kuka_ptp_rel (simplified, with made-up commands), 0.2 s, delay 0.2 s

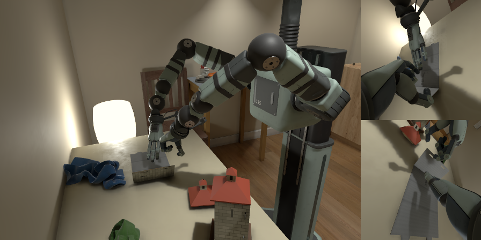R joints 122 30 29 97 9 -20 -78, 522 -149 36, -6 -6 -100, 47 88 -8, 24, tips 46 87 62, 23 122 80, 4 126 89, -15 122 82. L joints 130 6 32 101 3 -9 -44, 505 -14 89, -5 0 -100, -58 82 3, 28, tips 13 -11 91, 13 -68 91, 5 -36 62, -9 -34 56. Torso joints 666. Base. Camera 721 756 568, -29 -87 -40, -94 33 -5

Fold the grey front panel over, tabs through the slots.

R: PTP_REL {A1 -1.16, A2 1.81, A3 -0.66, A4 -3.91, A5 -4.05, A6 -7.72, A7 -5.88}
R: GRIP(24.1)
R: SET_middle({middle_x 0.0, middle_y 2.8, middle_z -2.8})
L: PTP_REL {A1 2.08, A2 -2.61, A3 2.19, A4 3.71, A5 5.74, A6 3.17, A7 10.68}
L: GRIP(28.5)
